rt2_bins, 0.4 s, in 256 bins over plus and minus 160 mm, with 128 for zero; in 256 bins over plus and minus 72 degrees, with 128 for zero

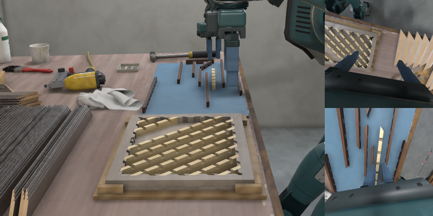R 341 -490 98, 0 -1 -100, -95 -32 0, 19. L 328 420 266, 0 -1 -100, 1 100 -1, 110. Base. Camera 380 1418 516, 8 -95 -30, -100 -7 -4

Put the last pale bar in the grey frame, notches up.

0 131 140 124 128 128 97 210 128 128 128 128 128 128 0 128 128 128
